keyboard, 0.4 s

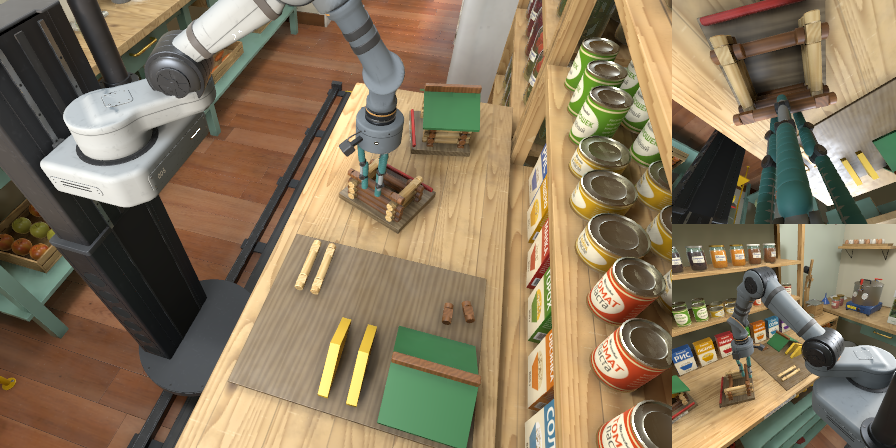R 89 718 732, 0 100 0, 98 0 -18, 30. Base. Camera 814, 0 76 65, 100 1 0

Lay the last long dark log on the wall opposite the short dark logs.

> f9 x9
